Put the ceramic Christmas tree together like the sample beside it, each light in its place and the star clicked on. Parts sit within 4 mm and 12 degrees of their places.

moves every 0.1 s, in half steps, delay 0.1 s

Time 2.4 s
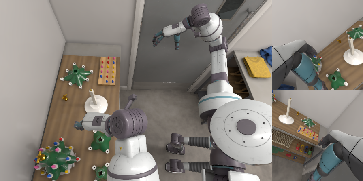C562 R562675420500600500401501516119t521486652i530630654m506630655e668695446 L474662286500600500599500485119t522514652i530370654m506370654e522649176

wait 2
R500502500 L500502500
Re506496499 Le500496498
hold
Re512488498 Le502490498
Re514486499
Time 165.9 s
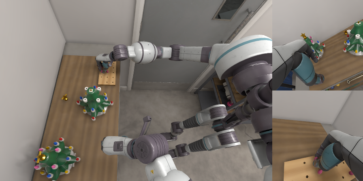C562 R459735408488598483419500558001t521541654i525569656m509554592e594709437 L491678270499600507600501503030t522477653i522407655m509446593e568615162

R502494498m500500496
R500478500t502511497m500500496
R498464500m500500496
R496454496t502507498i501492497m500500496
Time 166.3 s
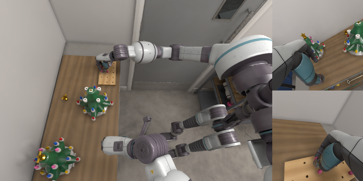C562 R459733407488598483419500558000t521542653i524571655m509554587e593708438 L491678270499600507600501503030t522477653i522407655m509446593e568615162

R485442479500494500500t502505499i501495498m500500496
R471432456500488498500t501505499m500501497
R462426437500486498500
R461426429500486500500m500501500e427480477
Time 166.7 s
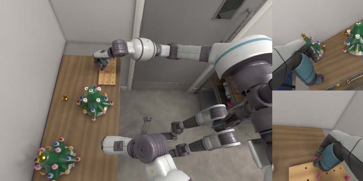C562 R456721403489598483416500555001t521542653i524571655m509554582e586705437 L491678270499600507600501503030t522477653i522407655m509446593e568615162

R465430425500486500500e430480475
R467430424498484500500
R471430420498484500500t501507498i501494498
R475432418500484500500m500500499
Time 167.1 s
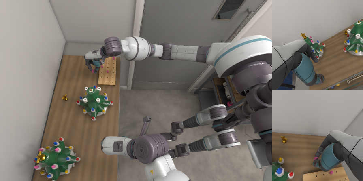C562 R448706387492598482411501546001t521542653i524571655m509555582e571701431 L491678270499600507600501504030t522477653i522407655m509446593e567616162

R480436414500484500500
R482438411498484500500t501506498
R486440409498486500500
R492444407500486502500
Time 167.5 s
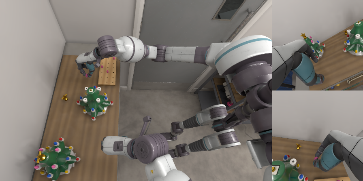C562 R444693371493598481407501536001t521542653i525572655m509555581e557697421 L491678270499600507600501503030t522477653i522407655m509446593e567615162

R498452404500486502500
R505462400500486500500
R510484404500490500500e467494454
R514512413e485508461
